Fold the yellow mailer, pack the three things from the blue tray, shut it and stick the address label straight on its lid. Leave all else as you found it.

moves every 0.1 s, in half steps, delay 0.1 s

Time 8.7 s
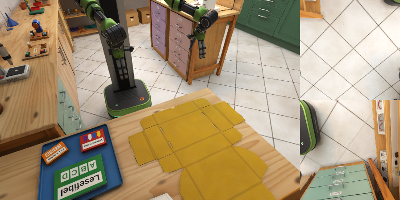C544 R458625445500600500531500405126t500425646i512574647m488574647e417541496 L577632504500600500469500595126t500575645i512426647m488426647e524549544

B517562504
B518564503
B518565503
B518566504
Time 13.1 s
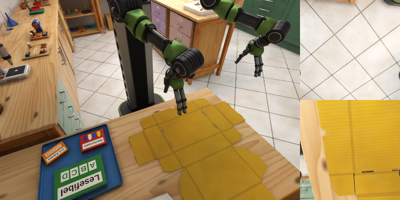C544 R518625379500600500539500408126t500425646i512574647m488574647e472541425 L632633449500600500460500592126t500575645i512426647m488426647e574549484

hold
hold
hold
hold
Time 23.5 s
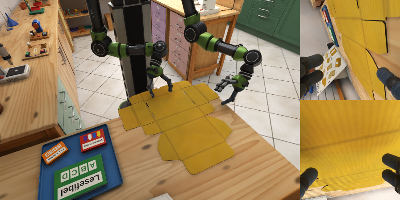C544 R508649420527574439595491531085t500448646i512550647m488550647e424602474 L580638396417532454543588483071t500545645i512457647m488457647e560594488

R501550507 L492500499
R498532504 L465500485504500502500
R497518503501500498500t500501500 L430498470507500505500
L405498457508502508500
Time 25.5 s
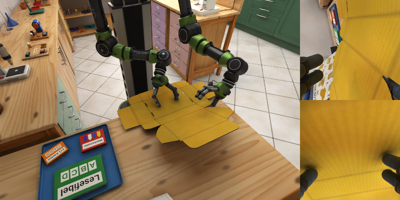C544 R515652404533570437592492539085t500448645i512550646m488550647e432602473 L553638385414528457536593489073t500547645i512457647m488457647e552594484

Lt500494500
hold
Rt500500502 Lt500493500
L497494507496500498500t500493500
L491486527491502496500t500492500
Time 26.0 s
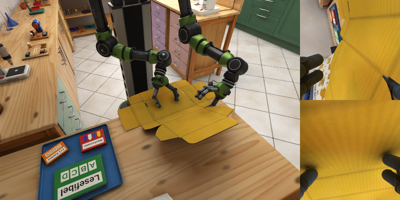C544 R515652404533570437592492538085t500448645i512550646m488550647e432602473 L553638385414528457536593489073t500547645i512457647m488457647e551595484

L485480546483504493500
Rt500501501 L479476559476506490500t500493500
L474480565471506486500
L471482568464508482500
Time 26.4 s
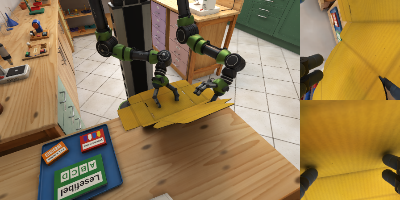C544 R515652404533570437592492539085t500448646i512550646m488550647e432602473 L551635391415527456539590479068t500542646i512457647m488457647e546598494

Ri500501501 L470490570461508479500
L468498569458508476500t500499500
L469506567457506473500
R500526496 L469514567458506471500t500501500
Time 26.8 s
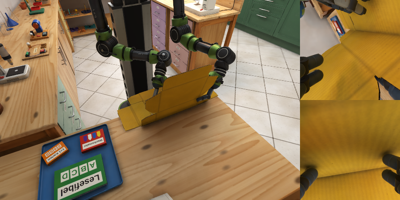C544 R515652404533570437592492539085t500448646i512550647m488550647e432602473 L547632401416528453548577459067t500541646i512457647m488457647e538602509

L470522565456504470500
L469532563457502469500t500501500
L471540557459498469500t500501500
L471546553462494471500
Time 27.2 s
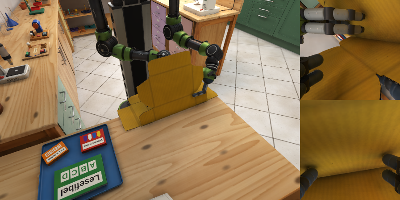C544 R515652404533570437592492539085t500448646i512550647m488550647e432602473 L542635411420529448558556441069t500543646i512457647m488457647e528602523

L477544543473494477500
Rt500502501 L486532529485494485500t500500499
hold
L497514507
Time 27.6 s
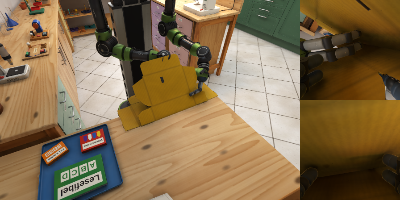C544 R515652404533570437592492539085t500448646i512550647m488550647e432602473 L539640417425530441566538435071t500545646i512457647m488457647e523601531

L504502495510502507500
L515484476525504517500
L526468455538504527500t500497500
Ri500501500 L534464441546502535500
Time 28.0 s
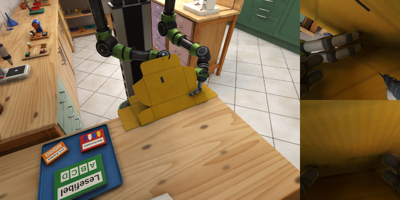C544 R515652404533570437592492539085t500448646i512551647m488550647e432602473 L539639415423530444563544436071t500545645i512457647m488457647e526601527

L537468429550500536500
L538480421550494535500
L539494414549490528500
L539510414548484520500
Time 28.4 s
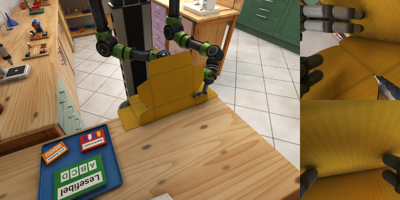C544 R515652404533570436592492539085t500448646i512551646m488550647e432602473 L545634405418527451552570451069t500543645i512457647m488457647e536602511

R498512495513492501500 L547524431542480509500
R492490492527486509500 L560538461532480501500t500501501
R484476482541478522500 L561538485522484494500
R475472467553470534500 L542526498t500501500
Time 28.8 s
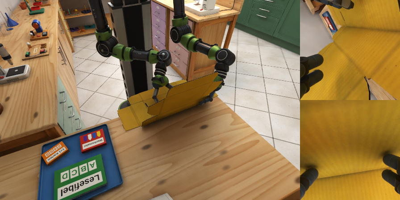C544 R515652403532576443591493541084t500450646i512552647m488550647e432602472 L553638395421533449552581473069t500543646i512457647m488457647e543600500

R468472458558464542500t500499500i500499500
R462480451562462548500t500499499
R465492450558464547500
R468510454552468542500t500499499 L500500500
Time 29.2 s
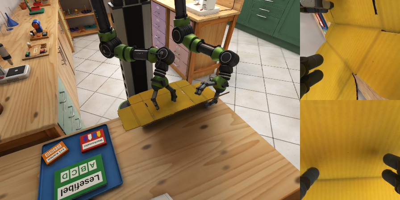C544 R510649397520595475583497556084t500449646i512551647m488550647e442601466 L557640395423537448554581477070t500544645i512457647m488457647e544600500

R477530466539476532500
R484544482
R492544494
hold
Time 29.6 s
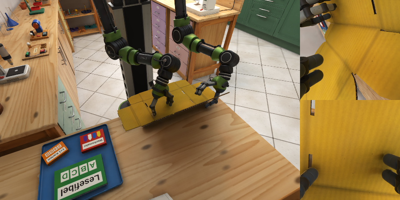C544 R506653392506600497575498566086t500448645i512552646m488550647e449600459 L557640394423537448554581477070t500544645i512457647m488457647e544600500

hold
hold
Rt500500501i500498502
hold
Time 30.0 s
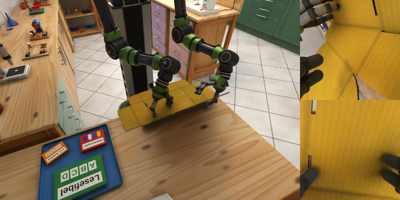C544 R506653392506600498575497566086t500448645i512552646m488550647e449599459 L557640395423537448554581477070t500544645i512457647m488457647e544600500

Ri500497502
hold
L498500499
Ri500496502 L499502497
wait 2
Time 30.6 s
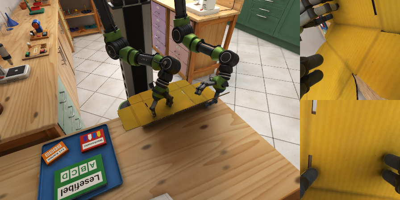C544 R506653392506600498575497566086t500448645i512552646m488550647e449599458 L557641395423537448554581477070t500544645i512457647m488457647e544600499

L498500499
Rm500501500
Ri500495503
L501502503499498497500
L510516517494488482500
L519528536490480467500
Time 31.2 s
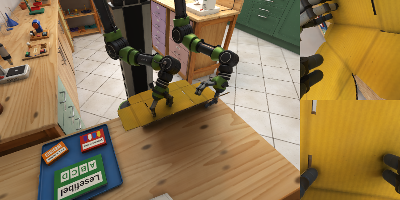C544 R506653392506600499575496566086t500448645i512551647m488551647e449599458 L558641395424538447556580478070t500544645i512457647m488457647e543600501

R496524505497500503500i500495502 L516518555491478466500
L504498567494484473500
Rt500501501 L483476566499490487500
Ri500494502 L461464562506496496500
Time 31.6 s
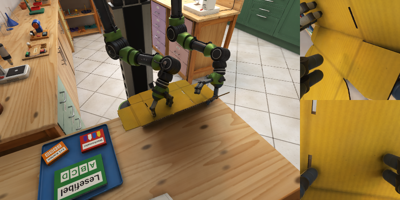C544 R506653392506600499575496566086t500448646i512551647m488551647e449599458 L559643404437547438570569481070t500544645i512457647m488457647e535602514

L439460546516498504500
L422462530525498508500
Rt500503500i500497501m500498500 L413472506530498511500
Rt500507500i500495500m500495500 L411484484532498512500
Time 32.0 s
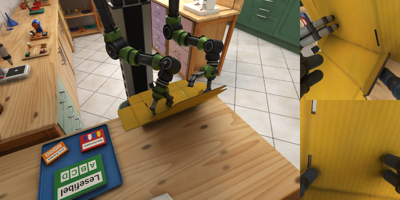C544 R506653392506600499575496566086t500448646i512551647m488551647e449599458 L549637410437552442568572490071t500545645i512457647m488457647e531602520

Rt500511500i500492500m500492500 L416498462528500510500t500498500
Rt500509500i500492501m500494500 L426510444527500509500
Rt500506500i500494501m500497500 L442522432523500508500
Rt500504500i500495501m500498500 L458528425521500507500
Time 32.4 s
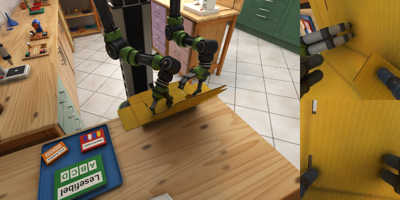C544 R506653392506600498575497566084t500449645i512552646m488548646e449599458 L536638403434556450564576501070t500544645i512457647m488457647e534602512

Rt500503500i500497501m500499500 L475524441516500504500
Rt500502501m500500501 L488512471
Rt500501501m500501501 L497482516t500499501
Ri500498502 L503454554
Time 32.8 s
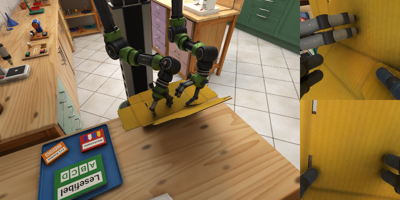C544 R506653392506600498575497566085t500449645i512552645m488549646e449599459 L533640397433558454563577507069t500543645i512457647m488457647e536601504

Ri500498501 L513432577
Rt500500501 L513428586501498503500t500501500
Ri500499501m500502500 L488458595506484507500
L453496604510466513500
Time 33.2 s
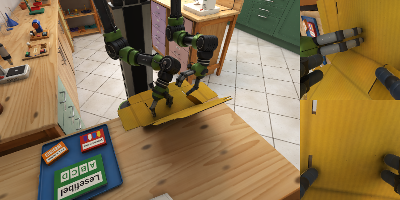C544 R506653392506600498575497566085t500449645i512552646m488548646e449599459 L535630410434558453562578509069t500543646i512457647m488457647e533602514

L426526612514450519500
R496524505 L416536614513442521500
L422532612511438520500
Ri500498501m500501500 L430526607510436517500
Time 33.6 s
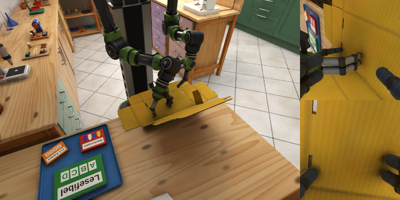C544 R506653392506600498575497566085t500449646i512552646m488549646e449599458 L523634427444556439548582531070t500544646i512457647m488457647e528599540

L440520600510432513500
L444516596508432512500
L451516590507432509500
L454520583506434511500
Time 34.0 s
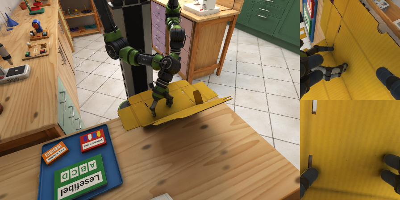C544 R506653392506600498575497566085t500449646i512552645m488548646e449599458 L514637443466556424528583549070t500544646i512457647m488457647e538591561

Rt500501500 L463544560502442510500
L472574536496452509500
Ri500497501m500500501 L485588500496466505500
L495582470497478503500
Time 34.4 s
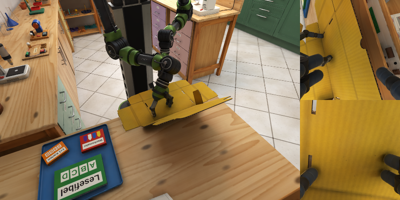C544 R506653392506600498575497566085t500448645i512552645m488548646e449599458 L509647450487555417509584554070t500544646i512457647m488457647e558588559

L508556440502488501500
L518526423506494501500
L517488435
L509454463
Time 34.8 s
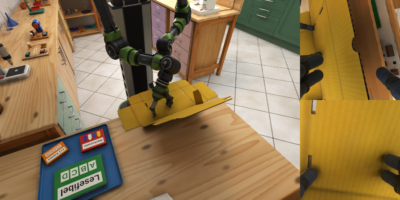C544 R506653392506600498575497566085t500448645i512552645m488548646e449599459 L511653440491556417506583555070t500544646i512457647m488457647e549593554

L505432483504500500500
L506422485
L511422474
L516426461t500497499
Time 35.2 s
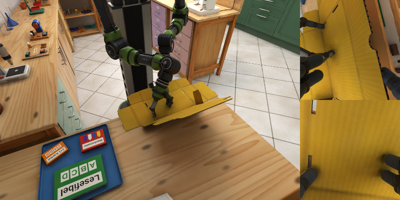C544 R506653392506600498575497566085t500448645i512552645m488548646e449599459 L512642437491557418506582557074t500548646i512457647m488457647e546594553

L522436448
L525446437t500493499
L531464428t500492500
L534478421t500491500
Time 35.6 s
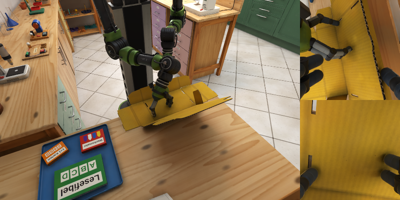C544 R506653392506600498575497566085t500448645i512552645m488548646e449599459 L516633429491558419506582557075t500549645i512457647m488457647e540597547

L535498419t500491500
L534514421t500490500
L526518439
L515514461t500492500
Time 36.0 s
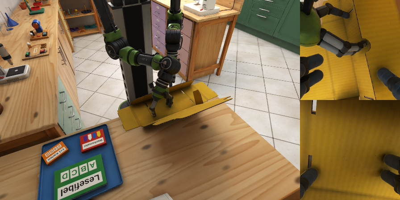C544 R506653392506600498575497566085t500448645i512552645m488548646e449599459 L521633418491558419506582557068t500542645i512457647m488457647e535600537

L506508481
Lt500498500
hold
Lt500501501
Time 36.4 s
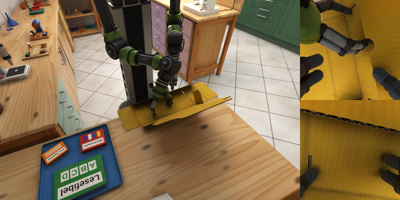C544 R506653392506600498575497566085t500448645i512552645m488548646e449599459 L522634416491558419506582557065t500539645i512457647m488457647e535600535

Lt500502501
Lt500503501
Lt500504500
Lt500504500
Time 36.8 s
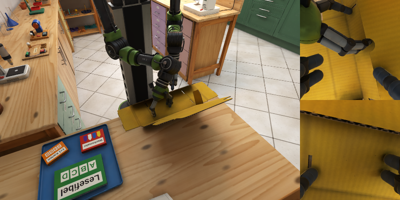C544 R506653392506600498575497566085t500448645i512552645m488548646e449599459 L522634416491557419506582557066t500540646i512457647m488457647e535600535

L495500511t500505500
L485490541t500505500
L473486573500502500500t500505500
L462500595t500504500
L469518598498506499500t500503500
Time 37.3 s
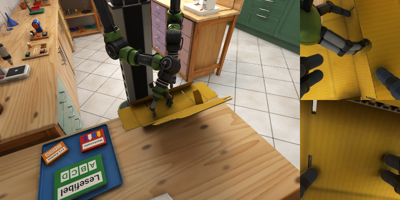C544 R506653392506600498575497566085t500448645i512552645m488548646e449599459 L519632422491557419506582557071t500545646i512457647m488457647e537598543

L492534586498518499500
L524540571501532498500t500499500
L556538557502546496500t500498500
L577532548502556496500
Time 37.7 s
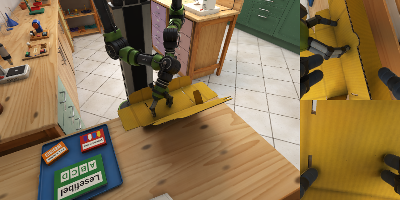C544 R506653392506600498575497566085t500448645i512552645m488548646e449599459 L518637436483557420513582556072t500546646i512457647m488457647e537593557

L588528544501564494500
L589526542499568493500
L585528541498570490500
L578522531498566490500
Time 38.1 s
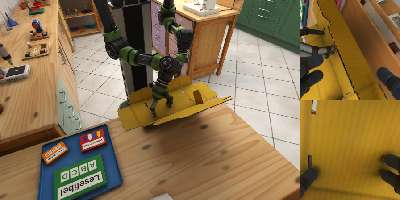C544 R506653392506600498575497566085t500448645i512552645m488548646e449599459 L531642444458558430533581548071t500545646i512457647m488457647e517594553

L570502504497554492500
L560482471496542494500
L542466442495532496500
L519460425495528496500
